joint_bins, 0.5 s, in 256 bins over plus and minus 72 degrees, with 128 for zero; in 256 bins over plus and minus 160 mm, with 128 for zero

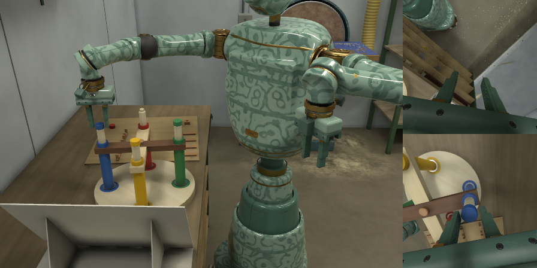R joints 99 25 -89 51 130 -116 16, 617 -252 271, 1 0 -100, 74 -67 0, 36. L joints 101 76 -83 118 143 -127 -110, 378 372 295, -1 1 -100, 31 95 1, 44. Torso joints 389. Base. Camera 1134 755 769, -62 -64 -45, -71 70 -2

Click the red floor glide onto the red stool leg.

130 128 128 127 130 125 130 94 128 128 128 128 128 128 128 103 128 128 128 128
